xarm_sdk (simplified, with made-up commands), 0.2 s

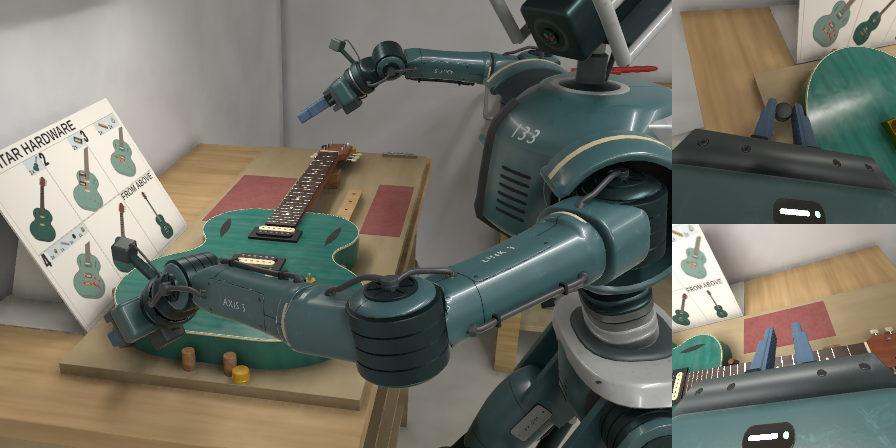R 432 -540 209, 80 -16 -57, -20 -98 0, 23. L 650 106 73, 58 -50 -64, -65 -76 0, 23. Base. Camera 357 994 616, 1 -92 -39, -100 -1 1
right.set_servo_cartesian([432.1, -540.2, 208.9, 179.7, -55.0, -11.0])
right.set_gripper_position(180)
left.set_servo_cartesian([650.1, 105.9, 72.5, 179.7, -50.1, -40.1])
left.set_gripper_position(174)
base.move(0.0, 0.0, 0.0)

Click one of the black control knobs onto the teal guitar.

right.set_servo_cartesian([432.1, -540.0, 209.2, 179.7, -55.0, -11.0])
left.set_servo_cartesian([629.6, 99.1, 104.8, 179.7, -50.0, -41.7])
left.set_gripper_position(0)
base.move(-0.1, 0.0, 0.0)
